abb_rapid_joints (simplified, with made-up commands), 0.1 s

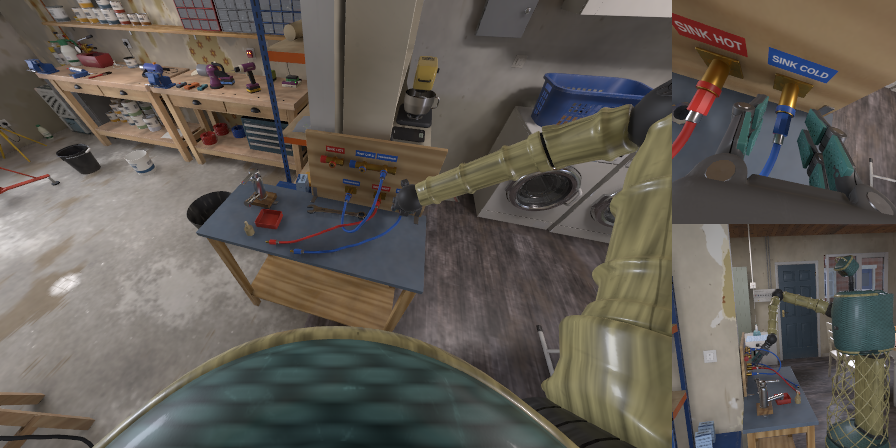R joints 116 37 32 113 -139 -50 -63, 804 -278 968, 62 -18 -76, -27 -96 0, 51. Torso joints 777. Head 0 49. Camera 129 0 1623, 66 0 -75, 0 -100 0
MoveAbsJ [116.1,37.0,31.6,112.6,-138.6,-50.1,-63.3], v10, fine, tool0;
g_MoveTo 51.3;
Set_torso [776.7];
Set_head [0.1,48.6];

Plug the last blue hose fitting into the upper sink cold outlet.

MoveAbsJ [118.8,37.9,30.8,116.1,-139.1,-50.0,-64.2], v150, fine, tool0;
g_MoveTo 60.2;
Set_head [0.2,48.6];
